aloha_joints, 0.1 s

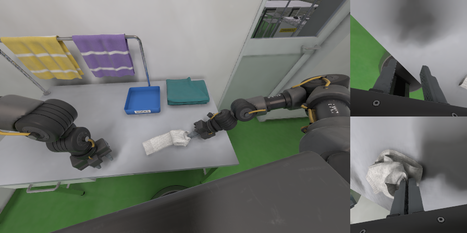R joints 80 58 -117 128 -21 -13 -24, 398 -179 829, 18 65 -74, -20 -71 -67, 3. L joints 109 30 -126 141 -61 -9 39, 350 233 885, 0 1 -100, 43 -90 -1, 42. Torso joints 710. Base. Head -15 52. Camera 123 -19 1399, 59 -16 -79, -26 -97 0
[1.899, 0.522, -2.201, 2.467, -1.063, -0.158, 0.689, 0.38, 1.392, 1.014, -2.044, 2.230, -0.360, -0.222, -0.417, 0.02, 0.710, 0.000, 0.000, 0.000, -0.261, 0.908]

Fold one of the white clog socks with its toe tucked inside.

[1.899, 0.523, -2.201, 2.467, -1.063, -0.158, 0.688, 0.38, 1.406, 1.017, -2.044, 2.239, -0.378, -0.224, -0.403, 0.16, 0.710, 0.000, 0.000, 0.000, -0.261, 0.908]
